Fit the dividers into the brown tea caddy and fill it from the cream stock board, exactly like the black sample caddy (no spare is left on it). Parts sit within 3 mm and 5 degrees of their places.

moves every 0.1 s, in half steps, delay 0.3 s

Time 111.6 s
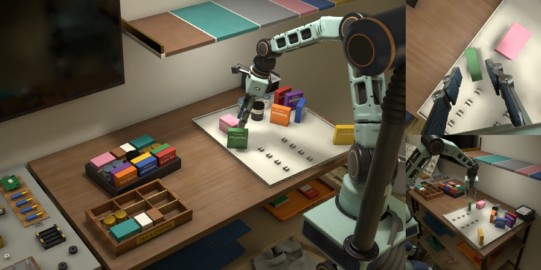C535 R538760652474597500505501600048e608649595

R498516499501502502500
R495532497
R495540497
R495538497
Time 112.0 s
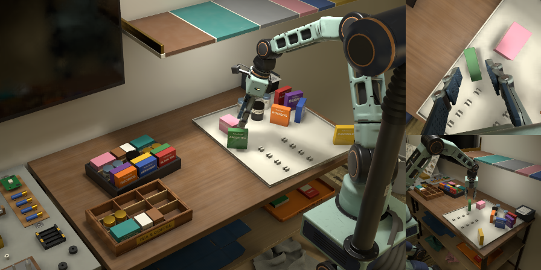C535 R538760652475597501505501600048e608649595

R496532499
R496524499502502499500
R498514501
R500504500
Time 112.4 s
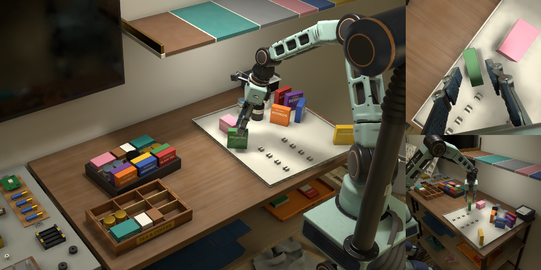C535 R537767651474596501505501600048e607652598

hold
R500500500500500500471
hold
hold
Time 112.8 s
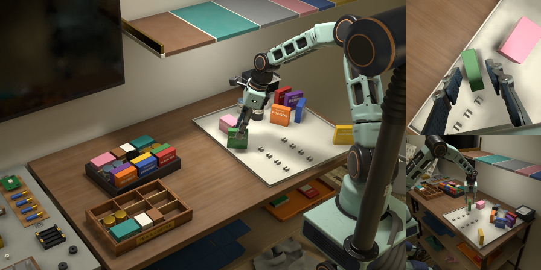C535 R537771651474597502506500600048e606653599

hold
hold
hold
R499494498
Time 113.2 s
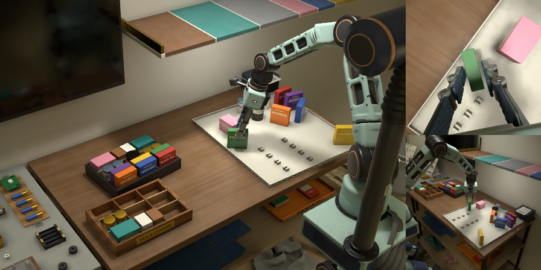C535 R537771651474597502506500600026e606653599

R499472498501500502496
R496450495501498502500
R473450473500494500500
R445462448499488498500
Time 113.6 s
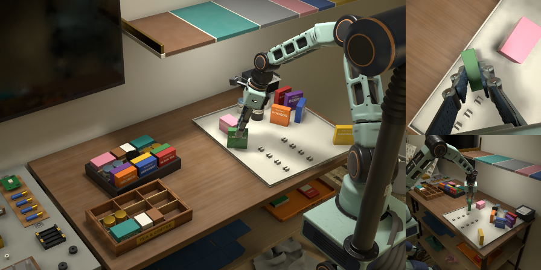C535 R537770651474596502506500600022e606653599

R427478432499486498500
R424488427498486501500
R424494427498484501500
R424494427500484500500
